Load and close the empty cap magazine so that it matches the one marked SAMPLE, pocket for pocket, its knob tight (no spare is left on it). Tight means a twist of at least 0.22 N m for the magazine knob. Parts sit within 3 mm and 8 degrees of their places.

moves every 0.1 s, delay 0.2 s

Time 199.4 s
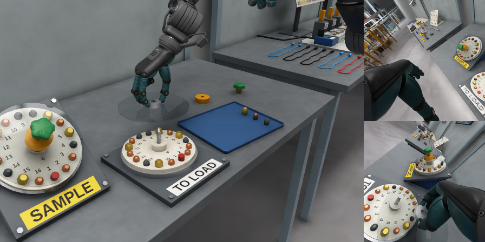C527 R484588450501600500416501445031t516523624i523569625m505568625r490542556e505533558 L540516400500600500568500573096t515512623i521394624m504394625r487393622e607539433

R508506471499492500500t500520495r499501499
R504515486500494500500
R500516497500497500500
R500508501
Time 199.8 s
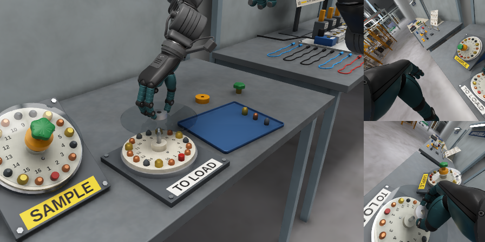C527 R488589435500600500425500434031t515523624i523569625m505569625r490543556e505535544 L540516399500600500568500573096t515512623i521394624m504394625r487393622e607539433

hold
hold
hold
R499500500
R498502500
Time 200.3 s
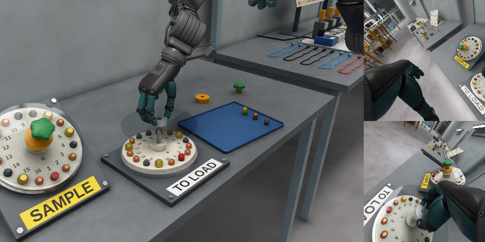C527 R488592435501600500426500432031t514523624i523569625m505569625r489543555e506535543 L540516400500600500568500573096t515512623i521394624m504394625r487393622e607539433

R498503500
R499504500
R500504500
R500505500
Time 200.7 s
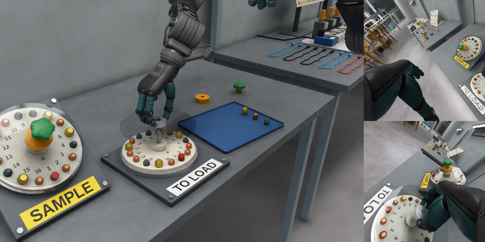C527 R488593435501600500426500433031t514523624i523569625m505569625r489543555e506535543 L540516400500600500568500573096t515512623i521394624m504394625r487393622e607539433

R500505500
R500506500
R500505500
R500505500
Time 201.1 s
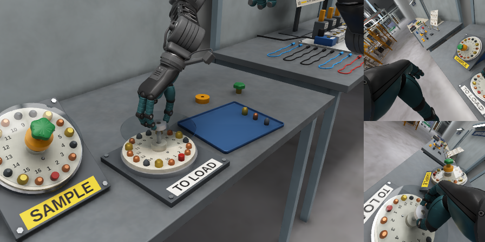C527 R488595435501600500426500433031t514523624i523569625m505569625r489543555e506536543 L540516400500600500568500573096t515512623i521394624m504394625r487393622e607539433

R500505500
R500506500
R500506500
R500505500
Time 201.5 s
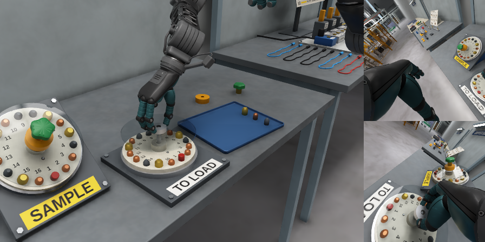C527 R488598435501600500426500433031t514523624i523569625m505569625r489543555e507536543 L540516400500600500568500573096t515512623i521394624m504394625r487393622e607539433

R500505500
R500505500
R500506500
R499505500
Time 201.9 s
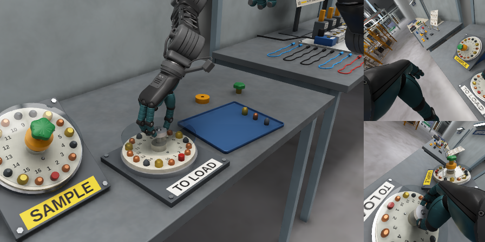C527 R488600435501600500426500433031t514523624i523569625m505569625r489543555e508537542 L540516400500600500568500573096t515512623i521394624m504394625r487393622e607539433

R499505500t502520495
R499505500
R500506500
R500505500
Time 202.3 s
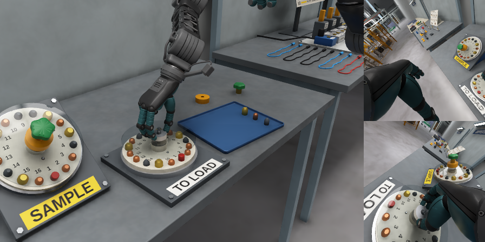C527 R488603435501600500426500433031t515523624i523569625m505569625r489543555e508537542 L540516400500600500568500573096t515512623i521394624m504394625r487393622e607539433

R500505500
R500505500
hold
hold
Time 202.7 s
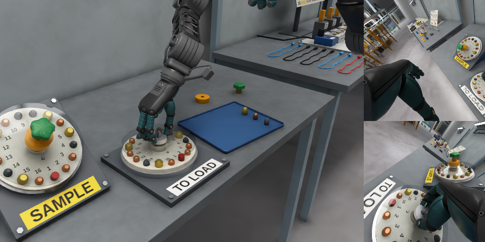C527 R488605435501600500426500433031t515523624i523569625m505569625r489543555e509538542 L540516400500600500568500573096t515512623i521394624m504394625r487393622e607539433

R500500500
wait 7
Rt502518496i499490498m501493498
Rt501508498i499496499m500497499
Rt500499500i500501500m500501500
Rt500497500i500503500m499502500
Rt500496500i500504500m500504500
Rt500488500i500513500m500514500r500499503
Rt500486500i500515500m501517500r500499505
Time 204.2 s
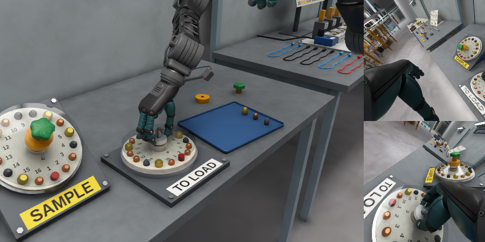C527 R488605435501600500426500433035t515520624i523571625m505570625r489543555e509538542 L540516400500600500568500573096t515512623i521394624m504394625r487393622e607539433

Rt500490500m501512500r500499505
Rr501499505
Rr501499505
Rr500499504
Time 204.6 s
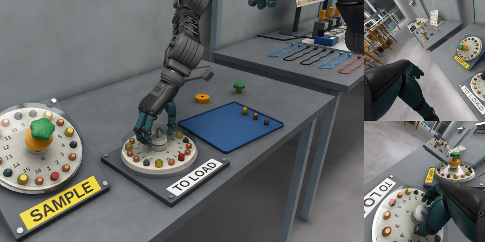C527 R488605435501600500426500433063t515507624i523585625m506586625r489542560e509538542 L540516400500600500568500573096t515512623i521394624m504394625r487393622e607539433

Rr500499503
R500499500
R500490500
R500478501
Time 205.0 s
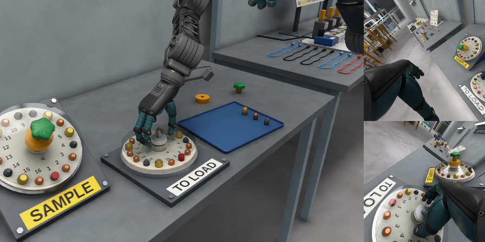C527 R488605435501600500426500433065t515506624i523587625m506587625r490541565e509538542 L540516400500600500568500573096t515512623i521394624m504394625r487393622e607539433

R504474513500503501500
R510478531500507501500
R517490546501510500500
R518501552501510499500e506496543
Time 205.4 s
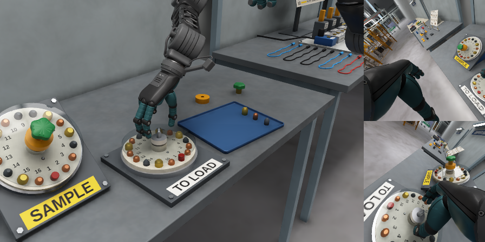C527 R488598436500600499425500434065t515506624i523587625m506587625r490540566e508537544 L539516399500600500568500573096t515512623i521394624m504394625r487393622e607539433

R519508553500510499500e507494544
R518509554500510500500e509492543
R519509554500510500500e510490541
R519509553501510500500e510487539
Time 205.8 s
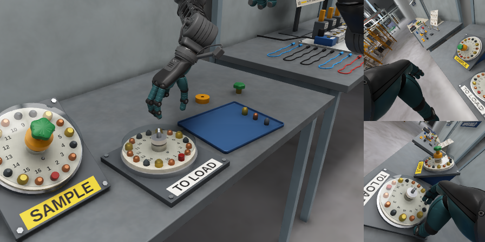C527 R495597457500600499416500445065t515506624i523587625m506587625r490540566e510536562 L540516400500600500568500573096t515512623i521394624m504394625r487393622e607539433

R519509554501510500500e509485537
R519508553500510500500e509482536
R518509553500510500500e508480534
R518509553500510500500e507479531
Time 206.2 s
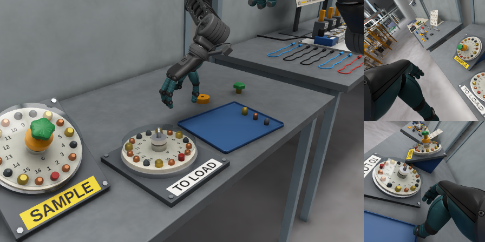C527 R503600480500600500409500458065t515506624i523587625m506587625r490540566e515530579 L540516400500600500568500573096t515512623i521394624m504394625r487393622e607539433

R519509553501510500500e506478529
R519508553501510500500e505477526
R518508553500510500500e504476523
R518509552500510500500e503477521
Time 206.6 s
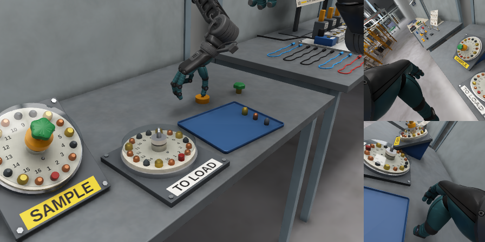C527 R511604502500600500404500472065t515506624i523587625m506587625r490540566e518521593 L540516400500600500568500573096t515512623i521394624m504394625r487393622e607539433

R516509547500509500500
R514510540500508500500
R510513528501506500500
R506517516
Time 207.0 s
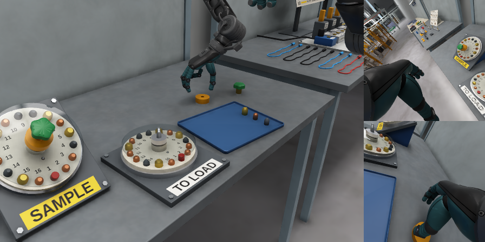C527 R519607524500600499401500486065t515506624i523587625m506587625r490540566e519512602 L540516400500600500568500573096t515512623i521394624m504394625r487393622e607539433

R502514505
R500506501500501499500
R500501500
R500500500500500500500
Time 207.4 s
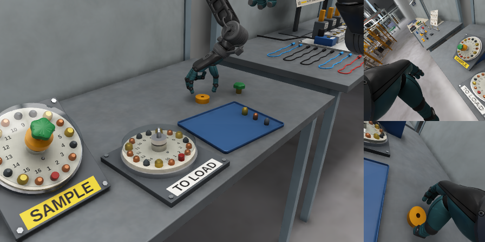C527 R522613532500600500400500491065t515506624i523587625m506587625r490540566e522511604 L540516400500600500568500573096t515512623i521394624m504394625r487393622e607539433

hold
hold
R500505500
R501513500
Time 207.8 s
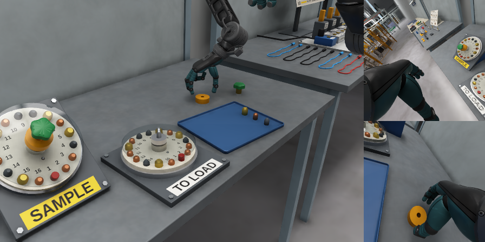C527 R522613532500600500400500492065t515506624i523587625m506587625r490540566e522511604 L540516400500600500568500573096t515512623i521394624m504394625r487393622e607539433

R502516500
R501514500
R500509501
hold
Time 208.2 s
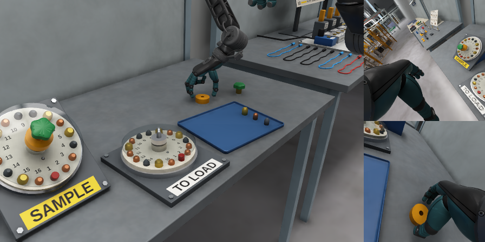C527 R522617532500600500400500492065t515506624i523587625m506587625r490540566e524514603 L540516400500600500568500573096t515512623i521394624m504394625r487393622e607539433

hold
hold
Rt500506500i500495500m500495500
hold
Ri500495500m500495500
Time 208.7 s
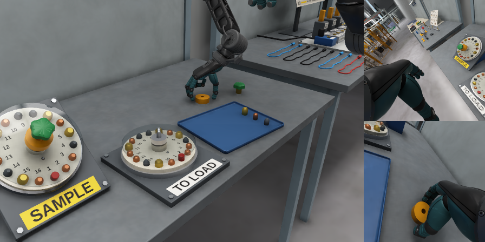C527 R522620532500600500400500492065t515506624i523587625m506587625r490540566e525515603 L540516400500600500568500573096t515512623i521394624m504394625r487393622e607539433

Rt500504500i500495500m500495500
Rt500504500i500495500m500495500
Rt500504500i500495500m500495500
Rt500504500i500495500m500501500
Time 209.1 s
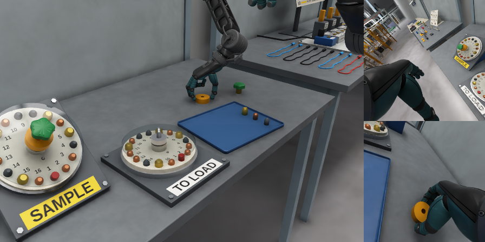C527 R522620532500600500400500492052t515513624i523580625m506580625r490540566e525515603 L540516400500600500568500573096t515512623i521394624m504394625r487393622e607539433

Rt500504500i500495500m500501500
Rt500501500i500499500m500499500
Rt501508499i500496499m500494499r500500499
Rt501516497i499493498m500491498r500500497
Rt501520496i499490498m500490497
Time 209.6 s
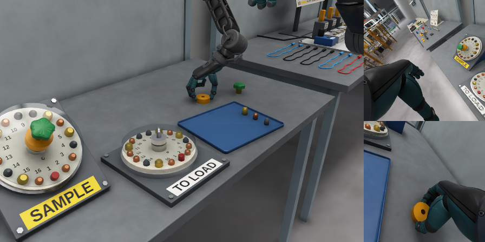C527 R522620532500600500400500492046t515516624i524576626m506578625r490540566e525515603 L540516400500600500568500573096t515512623i521394624m504394625r487393622e607539433

R500496499r500500497
R500483499t502520496i499489498m500490498r500500497
R498471495
R493467481500498500500r500500497e485491498
